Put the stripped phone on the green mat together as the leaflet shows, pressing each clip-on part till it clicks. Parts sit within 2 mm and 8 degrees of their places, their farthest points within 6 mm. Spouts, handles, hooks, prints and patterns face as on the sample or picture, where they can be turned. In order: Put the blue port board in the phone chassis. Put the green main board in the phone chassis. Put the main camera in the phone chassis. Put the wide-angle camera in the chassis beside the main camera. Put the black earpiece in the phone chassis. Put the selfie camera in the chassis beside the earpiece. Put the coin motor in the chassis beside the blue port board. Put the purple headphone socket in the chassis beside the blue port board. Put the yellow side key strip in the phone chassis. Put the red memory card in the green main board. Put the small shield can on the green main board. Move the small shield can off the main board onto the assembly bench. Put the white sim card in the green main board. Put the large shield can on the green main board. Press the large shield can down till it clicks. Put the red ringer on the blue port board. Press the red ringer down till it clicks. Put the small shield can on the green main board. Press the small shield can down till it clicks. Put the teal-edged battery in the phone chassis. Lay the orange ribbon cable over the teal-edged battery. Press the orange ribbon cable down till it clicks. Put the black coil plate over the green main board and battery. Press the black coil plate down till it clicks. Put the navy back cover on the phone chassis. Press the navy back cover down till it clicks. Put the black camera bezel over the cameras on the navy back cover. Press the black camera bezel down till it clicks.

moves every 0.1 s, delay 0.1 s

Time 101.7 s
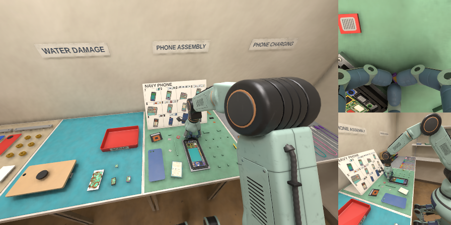C538 R537640365504600503585495552008t500487632i510506632m490505633e546528293

R500493499500501501500
R501486495500504501500
R502481490500509500500
R504484479500520501500
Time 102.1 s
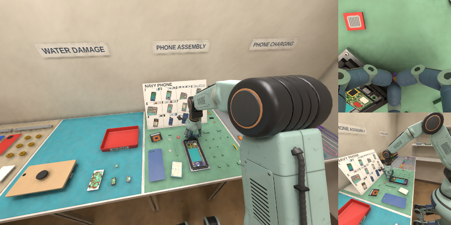C538 R537635363503600503588496547008t500487632i510506632m490505633e547525289

R507491469500529501500
R508496465500532501500
R507498464500533501500
R507500464500533501500
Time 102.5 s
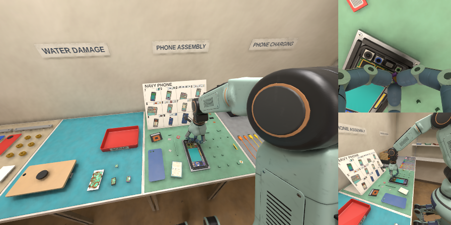C538 R540632348502600502600498502008t500487632i510506632m490505633e549518278

R507500464500533501500
R507500464499534501500
R507500464499533501500
R508501464499533501500
